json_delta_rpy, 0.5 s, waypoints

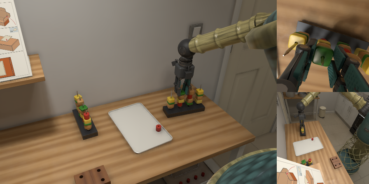R 814 -458 137, 1 0 -100, -23 -97 0, 32. Base. Camera 30 260 814, 72 -42 -55, -50 -86 1

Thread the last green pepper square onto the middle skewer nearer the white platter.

{"arm": {"position": {"x": -0.8, "y": 0.3, "z": -2.2}, "grip": 0.34}}
